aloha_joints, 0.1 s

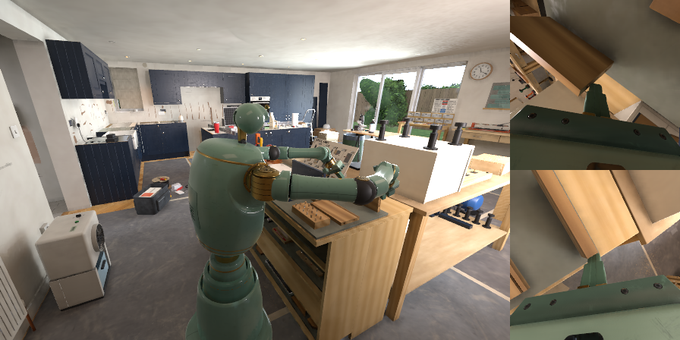R joints 99 38 -89 64 108 -60 -38, 733 -253 965, 53 30 -79, 84 -28 45, 0. L joints 93 8 -78 53 90 -62 -108, 734 -6 965, 51 -41 -75, -4 86 -50, 0. Torso joints 265. Base. Camera -234 -849 1431, 40 86 -32, 91 -42 -1
[1.617, 0.141, -1.355, 0.922, 1.567, -1.081, -1.883, 0.00, 1.725, 0.668, -1.561, 1.110, 1.892, -1.052, -0.658, 0.00, 0.265, 0.000, 0.000, 0.000]

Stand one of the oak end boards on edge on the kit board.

[1.607, 0.154, -1.360, 0.962, 1.553, -1.069, -1.860, 0.00, 1.716, 0.682, -1.560, 1.144, 1.883, -1.035, -0.649, 0.00, 0.266, 0.000, 0.000, 0.000]
